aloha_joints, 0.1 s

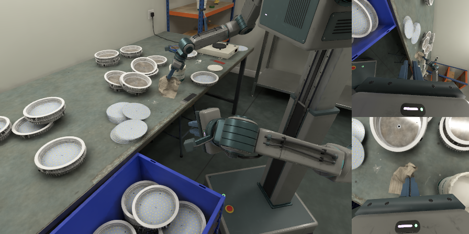R joints -22 47 105 30 -54 -148, 427 -515 844, 45 -12 -88, -26 -96 -1, 2. L joints -3 22 115 75 -80 -151, 463 171 1003, 24 -83 -51, 10 -50 86, 12. Torso joints 880. Camera 607 657 1412, -15 -79 -59, -98 19 -1
[-0.046, 0.386, 2.012, 1.316, -1.400, -2.633, 0.11, -0.380, 0.827, 1.826, 0.517, -0.938, -2.576, 0.02, 0.880]

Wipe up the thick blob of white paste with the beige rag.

[-0.046, 0.386, 2.012, 1.316, -1.400, -2.633, 0.11, -0.392, 0.864, 1.775, 0.551, -0.895, -2.567, 0.04, 0.880]
